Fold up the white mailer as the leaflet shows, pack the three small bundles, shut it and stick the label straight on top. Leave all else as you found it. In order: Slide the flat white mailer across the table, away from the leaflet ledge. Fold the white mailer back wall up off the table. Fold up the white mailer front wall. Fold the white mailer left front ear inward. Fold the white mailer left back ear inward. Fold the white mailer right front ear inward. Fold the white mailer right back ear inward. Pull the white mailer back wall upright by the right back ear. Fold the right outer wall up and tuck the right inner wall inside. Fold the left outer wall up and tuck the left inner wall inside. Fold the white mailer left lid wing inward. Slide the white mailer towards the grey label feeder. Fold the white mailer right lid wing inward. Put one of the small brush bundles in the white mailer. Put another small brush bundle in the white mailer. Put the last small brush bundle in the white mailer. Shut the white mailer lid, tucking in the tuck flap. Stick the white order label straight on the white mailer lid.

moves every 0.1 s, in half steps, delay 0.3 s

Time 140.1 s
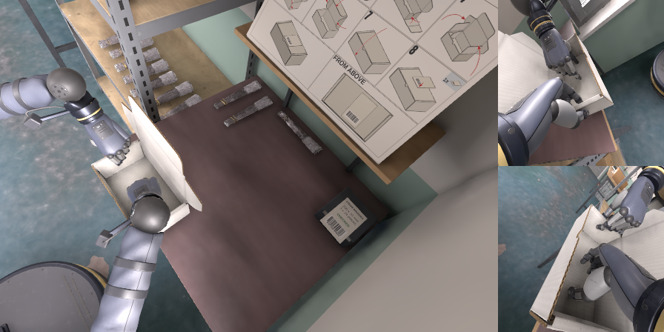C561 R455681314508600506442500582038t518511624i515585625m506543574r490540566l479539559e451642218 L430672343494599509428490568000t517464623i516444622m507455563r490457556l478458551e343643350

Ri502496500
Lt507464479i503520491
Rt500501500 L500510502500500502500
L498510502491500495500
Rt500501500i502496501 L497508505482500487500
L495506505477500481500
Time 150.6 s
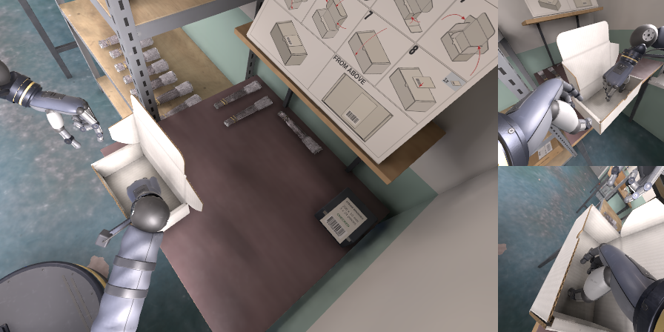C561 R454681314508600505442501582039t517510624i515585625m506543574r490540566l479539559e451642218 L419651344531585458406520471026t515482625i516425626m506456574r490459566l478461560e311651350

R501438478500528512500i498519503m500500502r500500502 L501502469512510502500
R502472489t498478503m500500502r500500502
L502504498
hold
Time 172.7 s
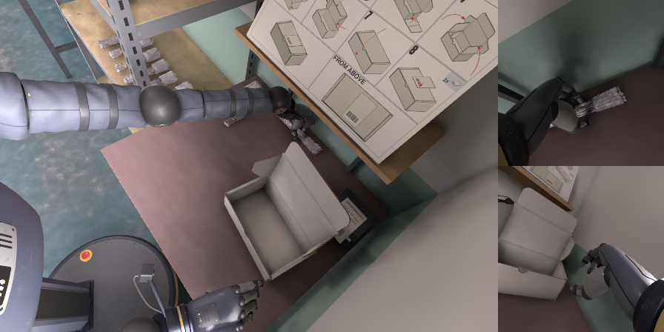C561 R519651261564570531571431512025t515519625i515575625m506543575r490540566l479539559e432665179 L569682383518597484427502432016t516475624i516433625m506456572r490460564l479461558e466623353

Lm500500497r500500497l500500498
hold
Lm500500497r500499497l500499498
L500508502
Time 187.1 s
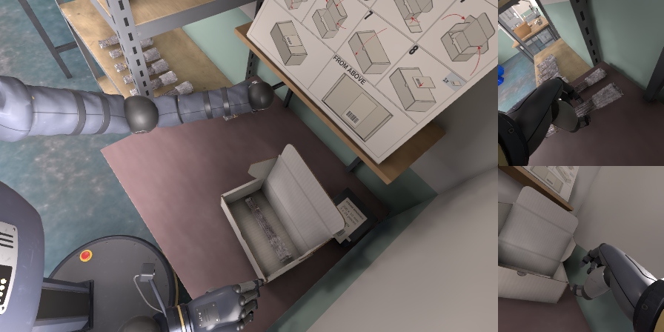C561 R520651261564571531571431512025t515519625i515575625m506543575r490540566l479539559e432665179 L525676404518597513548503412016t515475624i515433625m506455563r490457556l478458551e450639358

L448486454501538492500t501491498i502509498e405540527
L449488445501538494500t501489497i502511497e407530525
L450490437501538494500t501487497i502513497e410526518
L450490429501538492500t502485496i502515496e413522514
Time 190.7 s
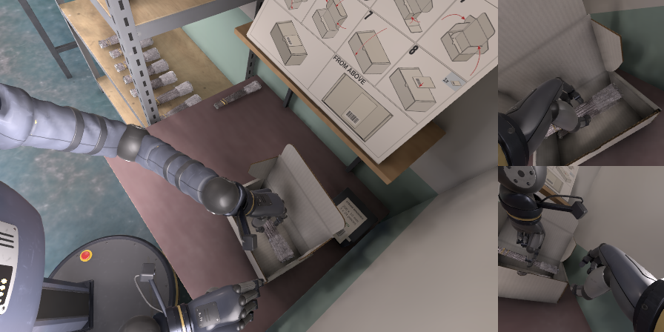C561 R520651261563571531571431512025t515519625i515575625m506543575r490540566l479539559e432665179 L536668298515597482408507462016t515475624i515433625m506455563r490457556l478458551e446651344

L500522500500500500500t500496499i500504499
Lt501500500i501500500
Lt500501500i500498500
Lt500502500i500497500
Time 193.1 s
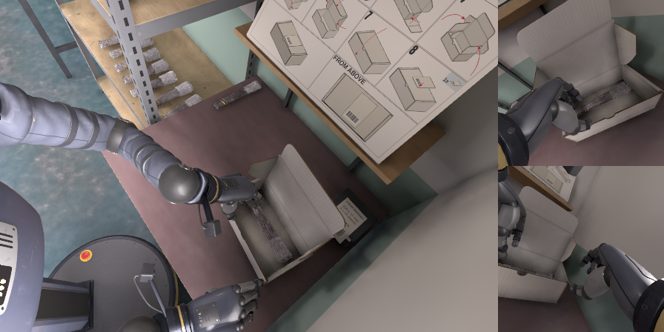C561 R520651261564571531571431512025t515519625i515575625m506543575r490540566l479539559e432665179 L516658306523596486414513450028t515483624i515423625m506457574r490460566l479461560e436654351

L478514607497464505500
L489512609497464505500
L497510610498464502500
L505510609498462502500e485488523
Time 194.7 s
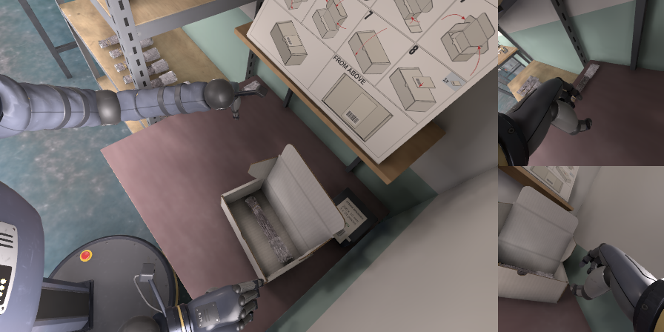C561 R520651261564571531571431512025t515519625i515575625m506543575r490540566l479539559e432665179 L514669397522597505511503401028t515483624i515423625m506457574r490460566l479461560e428646367

L506520578502462500500
L504518566502468500500
L503512544500478500500
L501506522500488500500
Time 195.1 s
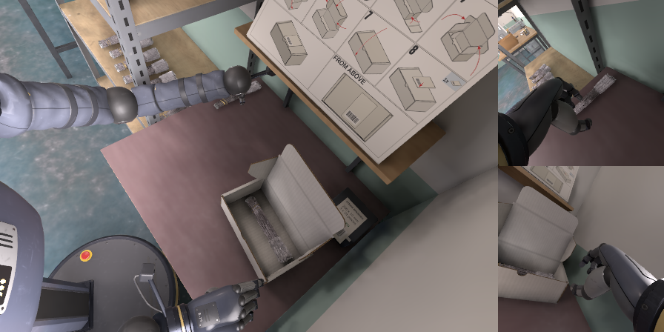C561 R520651261564571531571431512025t515519625i515575625m506543575r490540566l479539559e432665179 L516673415520597511539503408028t515483624i515423625m506457574r490460566l479461560e439641367

L499502508
hold
hold
hold
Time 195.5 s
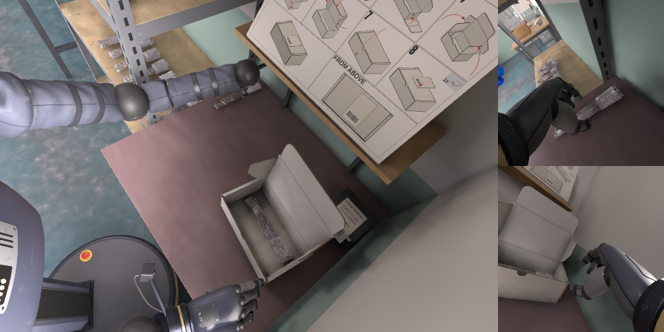C561 R520651261564571531571431512025t515519625i515575625m506543575r490540566l479539559e432665179 L516675421518597513549502413028t515483624i515423625m506457574r490460566l479461560e443638366

L505522503500498500500
L507544507
L507542505
L502528502
L500514498
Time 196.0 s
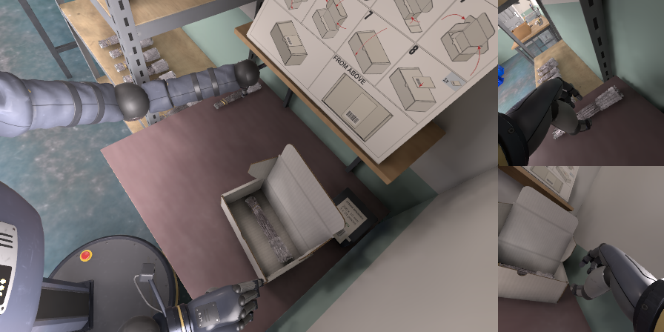C561 R519651261564571531571431512025t515519625i515575625m506543575r490540566l479539559e432664179 L516676422518597513549503413028t515483624i515423625m506457574r490460566l479461560e444638366

hold
Lt499497500i500504500
hold
Lt499500500i500500501
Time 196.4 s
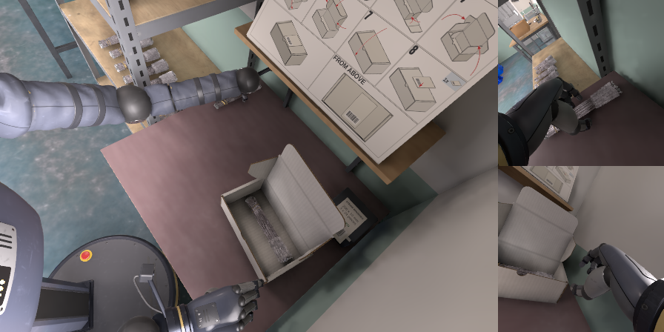C561 R519651261564570531571431512025t515519625i515575625m506543575r490540566l479539559e432664179 L517682422519597513549502413027t516482624i515423625m506457574r490460566l479461560e445638364

L498510502t500494500i500504500r500500499l500500499
Lt500487498i501511498m500500497r500500497l500500497
Lt501479496i502519495l501500497
Lt501480496i502516496m500500497r500500497
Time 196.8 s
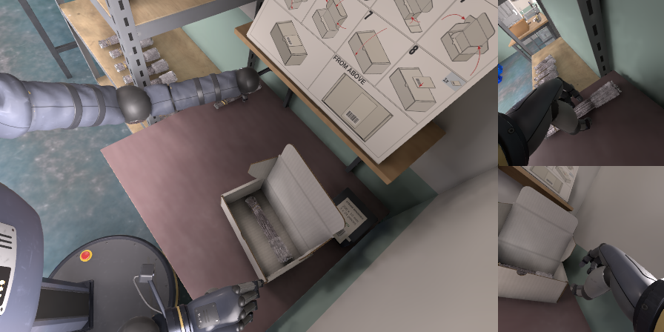C561 R519651261564570531571431512025t515519625i515575625m506543575r490540566l479539559e432664179 L517682422519597513549502413025t515481624i515425626m506457574r490460566l479461560e445638364

Lt499503501i499494501m500500502r500500502l500500502
Lt500497500i500502500l500500502
Lt500489498i501511498m500500499r500499500l500499499
Lt501483496i502519495m500500497r500500497l501500497
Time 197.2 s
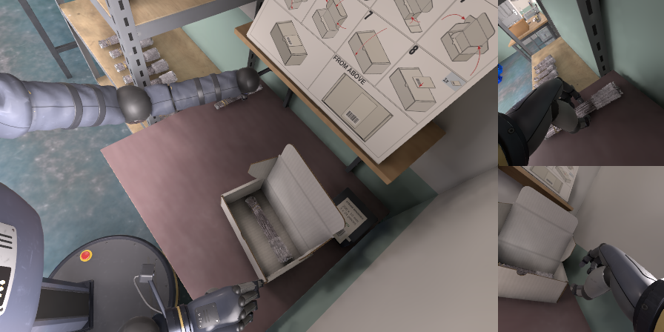C561 R519651261564571531571431512025t515519625i515575625m506543575r490540566l479539559e432664179 L517682422519597513549502413016t516476624i516433624m506457571r490460563l479461557e445638364

Lt501482495i502516495m500500497l501500497
L498508500t501480495i502517495m500500497r500500497l500500498
Lm500500497r500500497l500500498
Lm500500497l500500498
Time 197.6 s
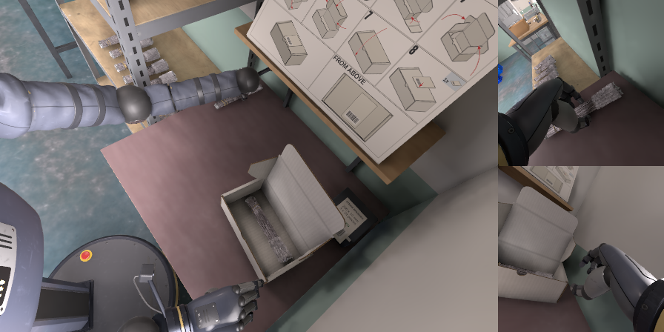C561 R519651261564570531571431512025t515519625i515575625m506543575r490540566l479539559e432664179 L517682422519597513549502413016t516476624i516434625m507457570r490460563l479461556e445638364

Lm500500497r500500497l500499498
L498506500
L498500500m500500497r500499498l500499498
L498494500
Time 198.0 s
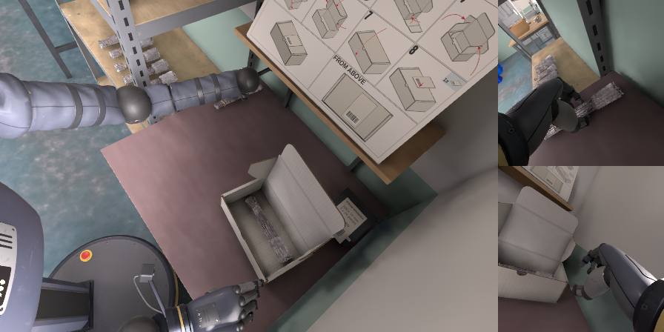C561 R519651261564571531571431512025t515519625i515575625m506543575r490540566l479539559e432665179 L517682422519597513549502413015t516476624i515434625m507457567r491460560l479461554e445638364

L498486502
L498476500t501484496i503515496m500499499r499499499l500499499
L497466496t500490498i501509498
L495472497t500492499i501507499m500499499r499499499l500499499
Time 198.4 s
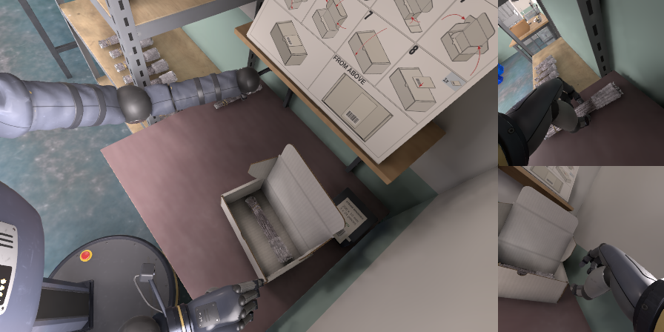C561 R520651261564571531571431512025t515519625i515575625m506543575r490540566l479539559e432665179 L517682422518597513549502413015t515475624i515434625m507457564r491459557l479460552e445638365

L498486498r500499499
Li501508498
Lr500499499
hold
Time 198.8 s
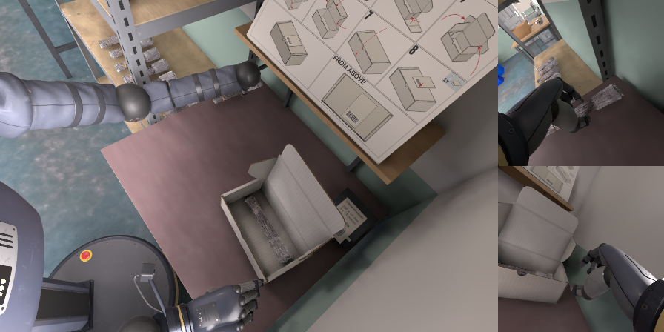C561 R520651261564571531571431512025t515519625i515575625m506543575r490540566l479539559e432665179 L516676422518597513549503413016t514475624i515433625m507456563r490458556l478458551e444638366

L490498477500504500500
L472496438498514500500e444538505
L457494410496522499500
L454492400496528499500t502490498i502510498
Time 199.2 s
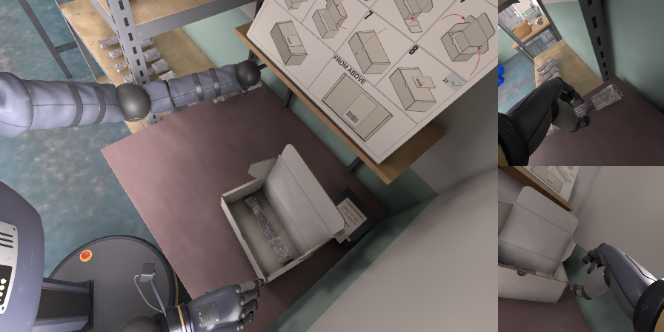C561 R520651261564571531571431512025t515519625i515575625m506543575r490540566l479539559e432664179 L516675422518597513549503413016t514476624i515433625m507455562r490457556l478458551e443639365

L458492399496532499500t502488497i502512497
L462492399496534499500t502485496i502514496
L464490402496536499500t502484495i502515495
L469486408496538499500t502482495i502517494e444514503
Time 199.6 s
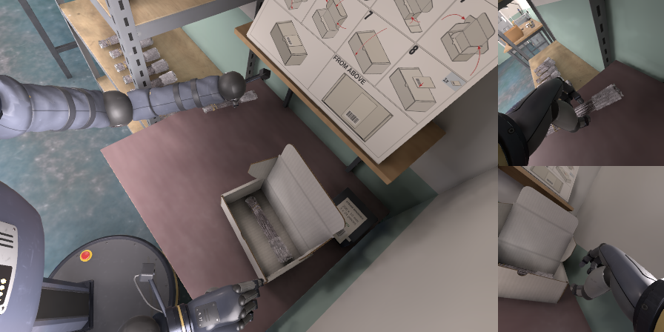C561 R519651261564571531571431512025t515519625i515575625m506543575r490540566l479539559e432665179 L508674402521597508533500406016t515476624i516433625m507455562r490457555l478458551e426649365

L474484411497540496500t502481495i502518494e450508506
L478484414499540496500e458506503
L481482418499540496500e466504501
L486480421499538496500e472502502
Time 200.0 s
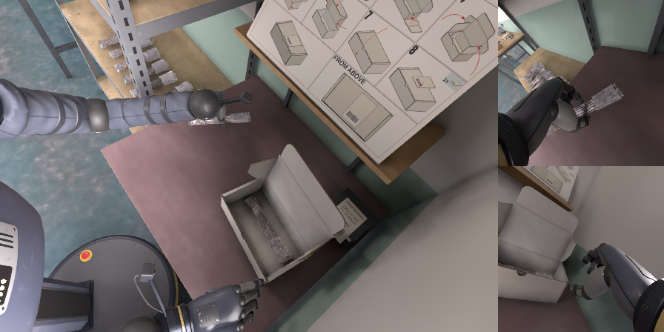C561 R520651261564571531571431512025t515519625i515575625m506543575r490540566l479539559e432665179 L501672383523597500510498401015t515475624i515433625m507455562r490457555l478458551e417652365

L490478423499538496500e480500503
L494476422501540496500t502484496i503515496e488500504
L496476422501540496500t501490498i502509498e496500503
L500474421501538496500t501492499i501507499e506500499
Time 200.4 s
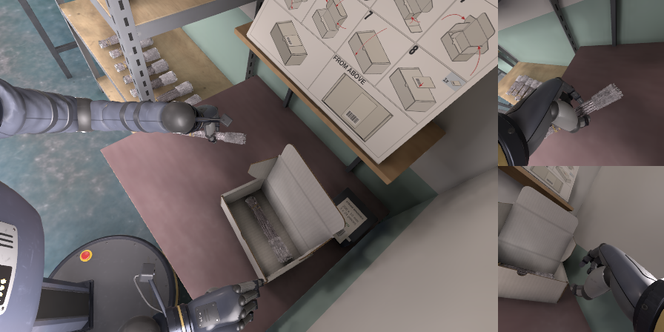C561 R520651261564571531571431512025t515519625i515575625m506543575r490540566l479539559e432665179 L497668365525597493480498402015t515475624i515434625m507455562r490457555l478458551e409653365

L507472418503538495500e517500495
L513472415503538495500i501508498e529502491
L521474412505538495500t501492498e542504485
L530476408505538495500e555504477
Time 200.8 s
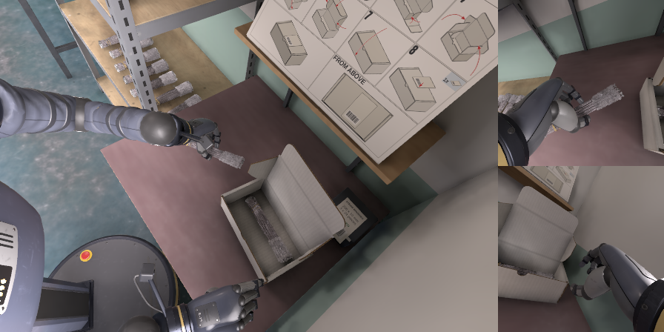C561 R520651261564571531571431512025t515519625i515575625m506543575r490540566l479539559e432665179 L497662345526596487449502414016t515475624i515433625m507455562r490457555l478458551e409653365

L540478407505536495500e566504469
L550482407506534497500t501491498i501509498e573502462
L559488410506530497500t501492498i501508498e574498458
L565494413506526497500t501490498i501510498e574494454
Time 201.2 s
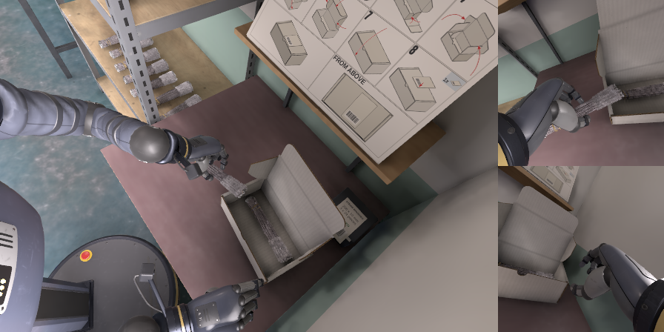C561 R520651261564571531571431512025t515519625i515575625m506543575r490540566l479539559e432665179 L502656326525596484427507432016t515476624i515433625m507455562r490457555l478458551e421654360

L572500420506522499500t501488497i501512497e571490450
L577504425506518499500t502486497i502514496e567486449
L567506439506514497500t502483496i502515495e554486457
L548506458504510497500t502482495i503517494
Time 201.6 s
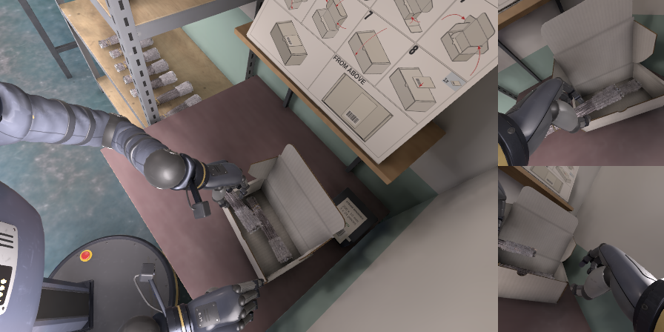C561 R520651261564571531571431512025t515519625i515575625m506543575r490540566l479539559e432665179 L515654306522596484414511450016t515476624i515433625m507455562r490457555l478458551e438653350

L527504478t502481495i503517495
Li503517495
Lt501487497i501511497
Lt501492498i500507498
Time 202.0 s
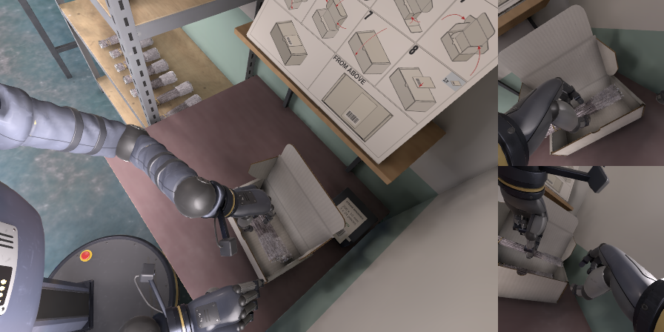C561 R520651261564571531571431512025t515519625i515575625m506543575r490540566l479539559e432665179 L527655295521597485410514458016t515475624i515434625m507455562r490457555l478458551e446651344

hold
hold
L525528514499502504500t501492499
L545556527497502509500
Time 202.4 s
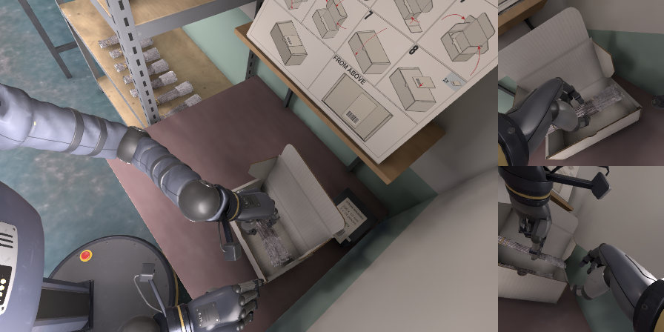C561 R520651261564571531571431512025t515519625i515575625m506543575r490540566l479539559e432665179 L529656294522596485410514459016t515476624i515433625m507455562r490457555l478458551e447651343

L543566526496502511500t501491498i501509498
L529560518495502509500t502488498i502510498
L513546508497502505500t502486497i502512497
L503532504t501489498i501510498
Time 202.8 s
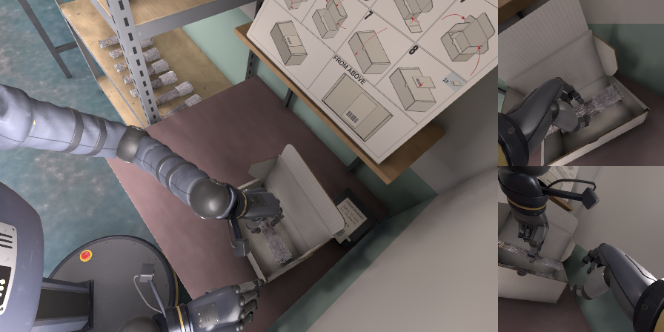C561 R519651261564571531571431512025t515519625i515575625m506543575r490540566l479539559e432665179 L533662296518597484409510459016t515476624i515433625m507455562r490457555l478458551e446651343

L500518500t500497499i500504499
L500506500t500502500i500499500
Lt500503500i500498500
Lt500503500i500497500
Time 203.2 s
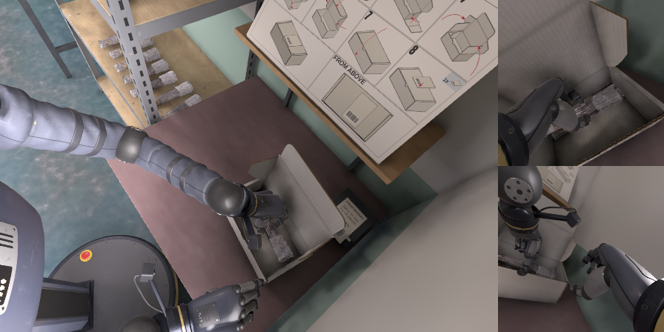C561 R520651261564571531571431512025t515519625i515575625m506543575r490540566l479539559e432665179 L537673299514597481408505460016t515475624i515432625m507455562r490457555l478458551e445652343

Lt500503500i500497500
Li500497500m500501504r500501504l500501503
Li500497500m500501506
Lt500501500m500500506r500502507l501502506
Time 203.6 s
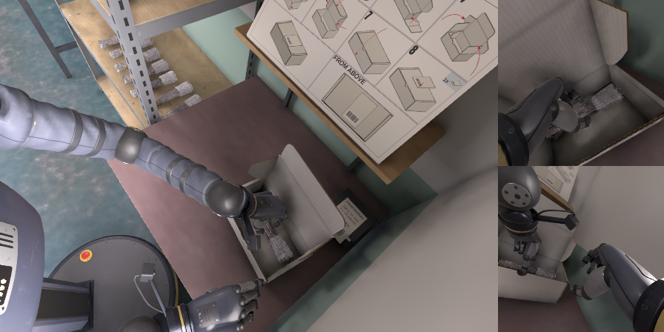C561 R520651261564571531571431512025t515519625i515575625m506543575r490540566l479539559e432665179 L537673299514597481408505460020t515478624i515430625m507455562r490457555l478458551e445652343

Lm500500506r500501503l501501503
Lm500500506r500500502
Lr500500502l500500502
hold
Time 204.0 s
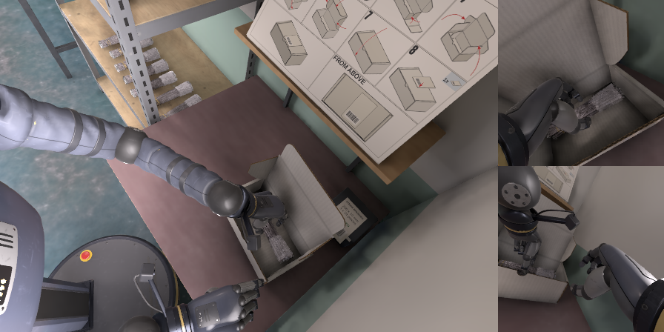C561 R520651261564571531571431512025t515519625i515575625m506543575r490540566l479539559e432665179 L537673299514597481408506460023t515480624i515427625m507456568r490459560l478460554e445652343

L498498498r500500502
L495482495r500500502l500500502
L488468486e512492500
L480474473
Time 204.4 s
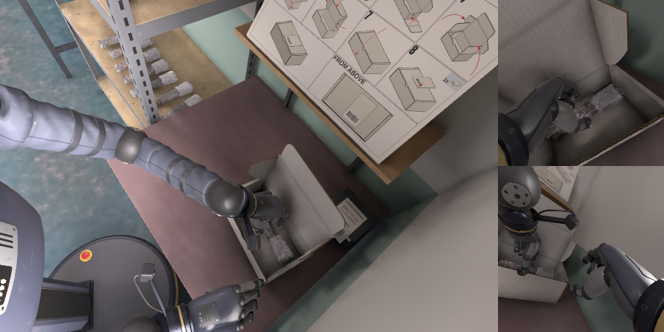C561 R520651261564571531571431512025t515519625i515575625m506543575r490540566l479539559e432665179 L537673299514597481408506460024t515480624i515426625m507456574r490459564l478460558e445652343

L470490462r500501501
L466498463
L467500471
L470500478
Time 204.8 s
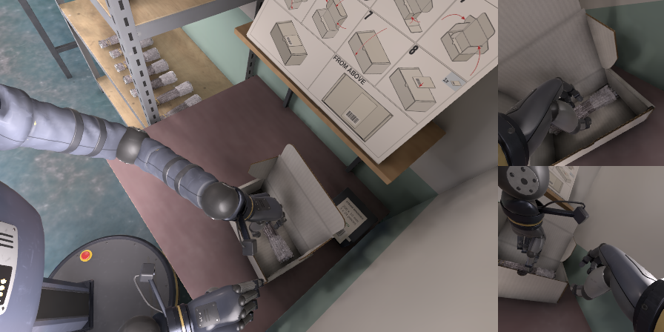C561 R520651261564571531571431512025t515519625i515575625m506543575r490540566l479539559e432665179 L533668293514597481408506460024t515480624i515426625m507456574r490459566l478460559e445652342

L469500481502500498500
L467500483
L470498487t500502500
L481476497501498496500
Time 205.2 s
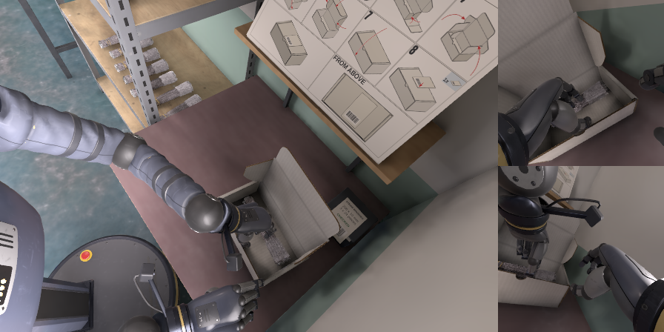C561 R520651261564571531571431512025t515519625i515575625m506543575r490540566l479539559e432665179 L527668288514597482408506460023t515479624i515426625m507456574r490460566l478460559e444654340

L490452514505498491500
L486438539508496485500e499488535
L475440557507494481500t500499500
L474454551505496483500
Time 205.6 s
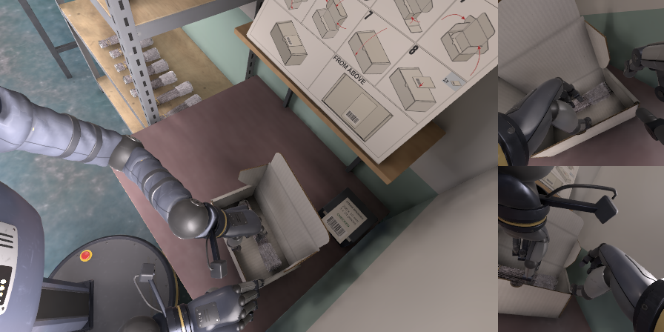C561 R520651261564571531571431512025t515519625i515575625m506543575r490540566l479539559e432665179 L522664287518597483409509459024t515481624i515426625m507456574r490460566l478460559e441656339

L483472533504498489500
L494488515
hold
L500500500
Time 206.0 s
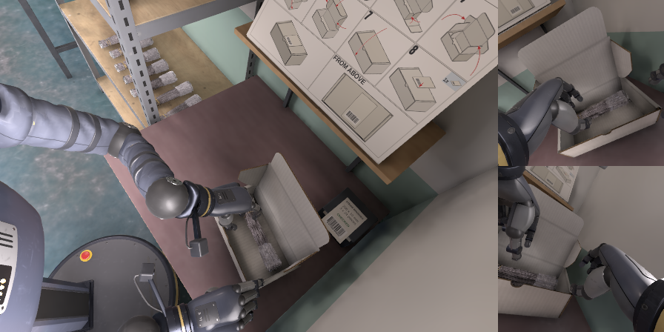C561 R519651261564571531571431512025t515519625i515575625m506543575r490540566l479539559e432665179 L517653297530595488412523458024t515480624i515426625m507456574r490460566l478460559e439654347

hold
B499500501
B490500507
B476500518
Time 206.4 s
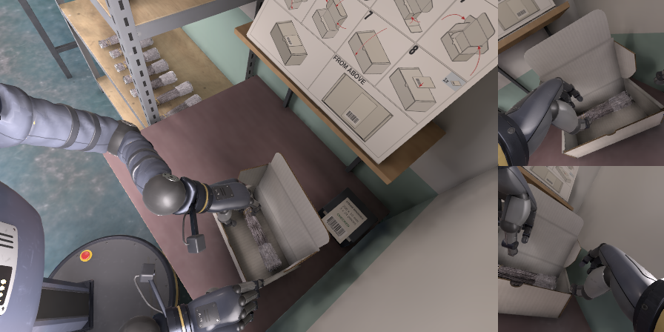C561 R520651261564571531571431512025t515519625i515575625m506543575r490540566l479539559e432665179 L517652298531595489413524457024t515480624i515426625m507456574r490460566l478460559e438654349

Ll501501500 B462499523
B456500522
L494496499 B460500520
L502500498 B473501513
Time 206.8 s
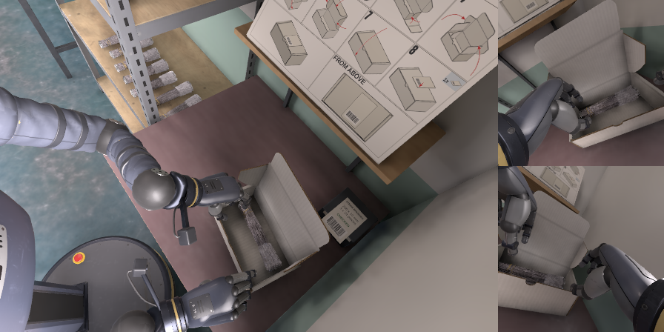C561 R511652267561571535571431517025t515519625i515575625m506543575r490540566l479539559e428665179 L506652304531595491415523452024t515480624i515426625m507456574r490460566l478461559e423654349

B489501503
L511506502
hold
hold
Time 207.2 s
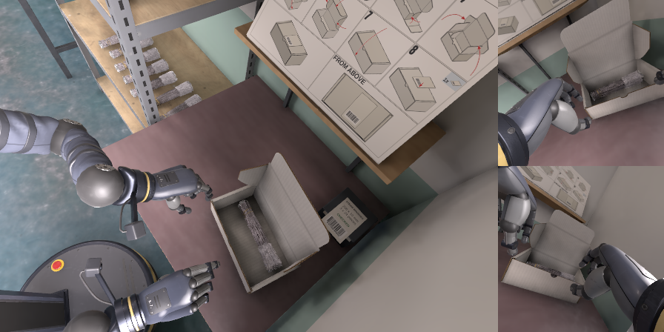C561 R496650269560570538569430520025t515519625i515575625m506543575r490540566l479539559e421665177 L489651305532594493418524448024t515480624i515426625m507456574r490460566l479461559e407654347

hold
hold
hold
hold
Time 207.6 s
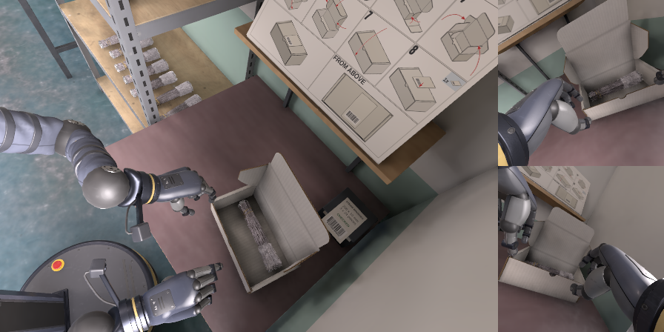C561 R498651268560571538570431519025t515519625i515575625m506543575r490540566l479539559e420665177 L491652305532595493418524448024t515480624i515426625m507456574r490460566l479461559e408654347

hold
hold
R523508492489498508500 L518496538492514499500 B500500500
R550520486478498516500 L538494575486528498500
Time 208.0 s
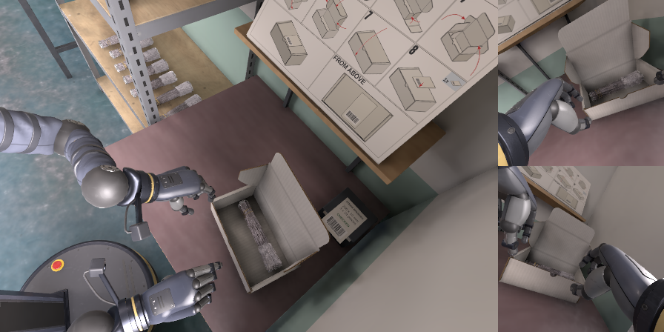C561 R498651269560571538569431520025t515519625i515575625m506543575r490540566l479539559e420665177 L491652305532595493418524448024t515480624i515426625m507456574r490460566l479461559e407654347

R560522484475498518500 L546498584483534497500
R554520485475498518500 L542498574481534497500
R552518484475498518500 L536494561481534497500
R554520481475498518500 L533490554483534497500
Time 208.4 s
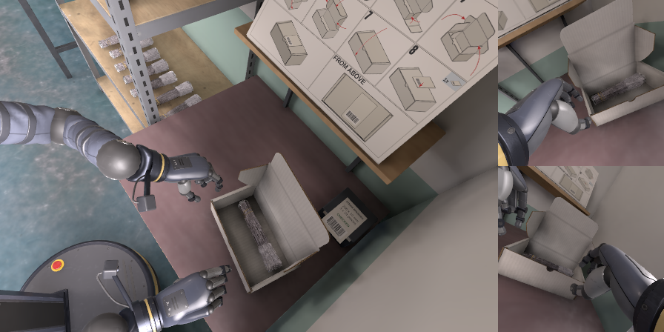C561 R504654266554578531574438527025t515519625i515575625m506543575r490540566l479539559e428663176 L496651315531594482412521458024t515480624i515426625m507456574r490460566l479461559e403651354

R558524483475496520500 L534494547484534499500
R558526485475496520500 L536498535484532499500
R543528489482498515500 L533502507485526494500
R523530492489500508500e520488501 L529506477487520492500
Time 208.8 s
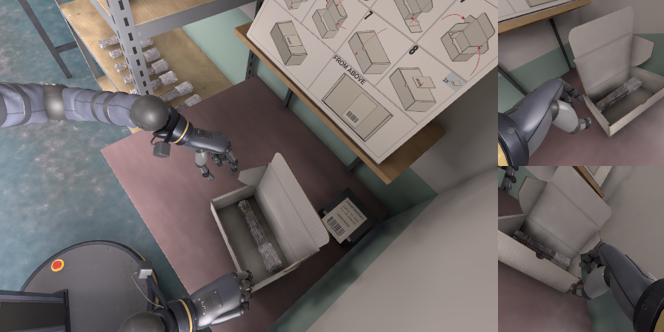C561 R516659262542590516581456539025t515519625i515575625m506543575r490540566l479539559e443658176 L504650327525590463404518480024t515480624i515426625m507456574r490460566l479461559e399643366

R509518494494500503500e508494499 L524506458490514489500
Re502498498 L523504452492512485500
L531506455496512485500
L533504468500510488500
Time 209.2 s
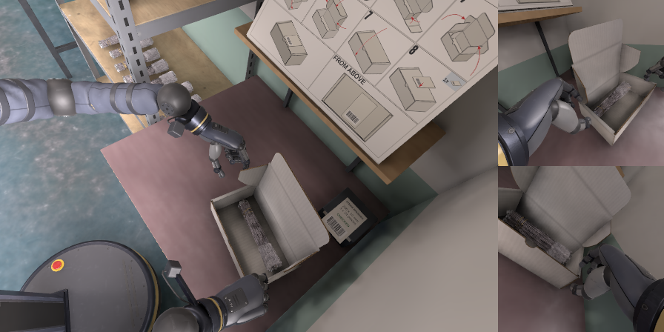C561 R524665260533594505584468545026t515519625i515576625m506543575r490540566l479539559e453653178 L511651324520584449402522497024t515480624i515426625m507456574r490460566l479461559e403641366

R500500500 L497498509502498502500
R498488502i500499500 L459496547503486518500t500502500i500497500
R493460521502502500500 L460500555505484521500
R487434547506502497500 L482502539505486517500t500502500
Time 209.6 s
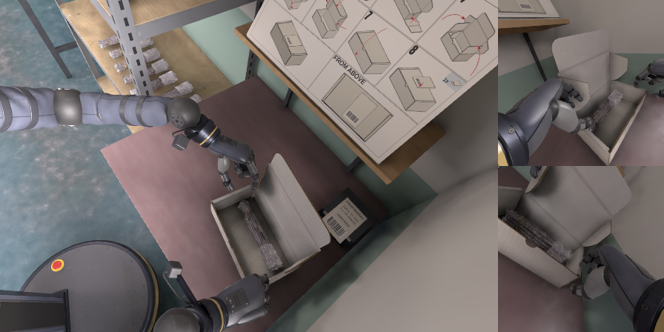C561 R524665260533594505584468545026t515519625i515576625m506543575r490540566l479539559e453653178 L516651318523581446404529503023t515480624i515427625m507456574r490460566l479461559e407642362

R489426560508502497500 L501506522502490514500
R494424566508502497500 L511510508500492512500t500504500i500497500
R500420567507502495500 L515512504498494512500
R506418566507502495500 L517510503498494514500t500504500i500496500
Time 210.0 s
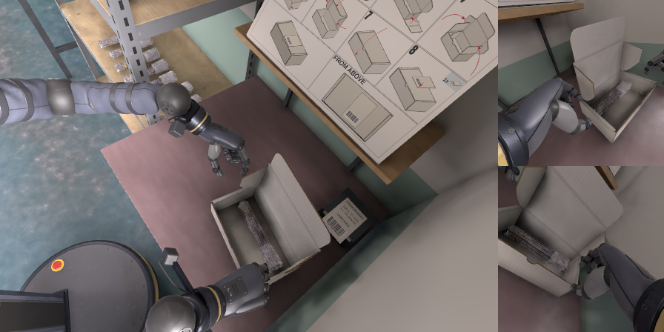C561 R522655266534594507584467543025t515519625i515575625m506543575r490540566l479539559e456653183 L509652328518585451402516492026t515482624i515424625m507456574r490460566l479461559e402640367

R512418563507500495500 L517510505498492514500t500503500i500497500
R516420562508500497500e545458566 L517512505496492515500t500504500i500496500
R517422566508500497500e559436551 L517514505496492515500
R519424570508500497500e567418538 L519514503496490515500t500503500i500497500
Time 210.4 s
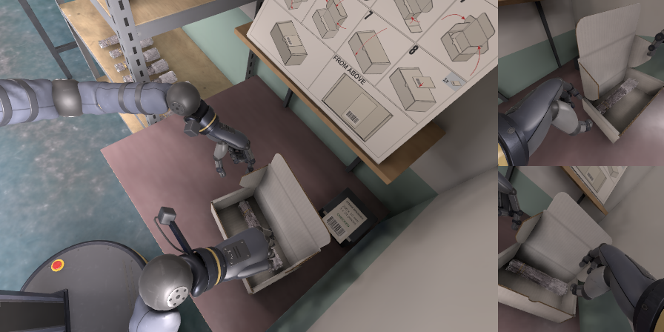C561 R523637281537592512583462540025t515519625i515575625m506543575r490540566l479539559e465650200 L513654329511586451401506487032t515486624i515420625m507456574r490460566l479461559e407638366

R520434574506498497500e562412537 L519514505498490514500t501503500i500497500
R521444582504498497500e541426552 L519512505498492514500t501503500i500497500
R526464589504498497500 L519512505496492515500t500504500i500496500
R529484593504496497500 L517512505496492513500
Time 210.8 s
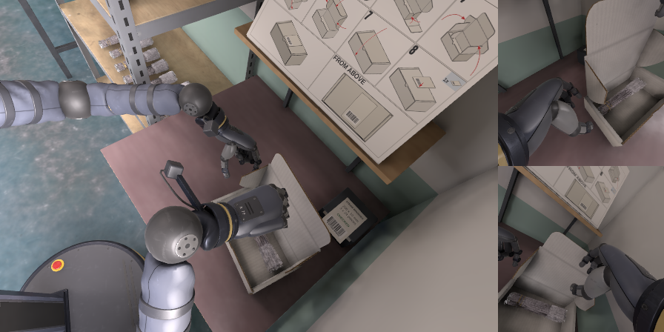C561 R528619298539590517582457538025t515519625i515575625m506543575r490540566l479539559e480632214 L517658330504586449402493480039t515490624i515416625m507456574r490460566l479461559e414636363

R523500571502496500500 L511510504500494510500
R517504542 L508504501501496506500t500501500
R509504517
L500500498
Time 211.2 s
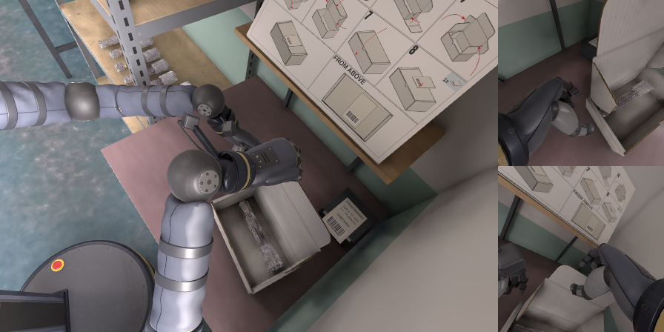C561 R533614317540590518581456539025t515519625i515575625m506543575r490540566l479539559e482623229 L520660331499585447405483475044t515494624i515412625m507456574r490460566l479461559e419634361

L498500500500500500500
hold
hold
hold
